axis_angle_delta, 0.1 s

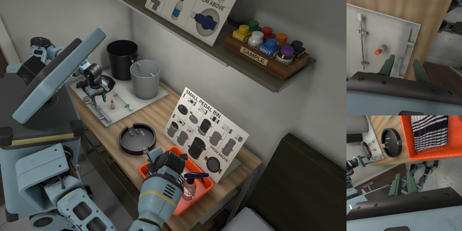R 363 -243 255, -6 64 -77, 13 -76 -64, 15. L 306 346 114, 0 -1 -100, -97 -23 0, 50. Base. Camera 123 -787 1137, 36 60 -72, 88 -47 5

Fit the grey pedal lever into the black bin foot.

right position: 0.0 0.0 0.0; rotation: -0.94 0.33 -0.06 0.1; gripper: 0.0
left position: 0.0 3.2 0.5; rotation: 0.64 0.43 0.64 0.1
base: 0.0 0.0 0.0
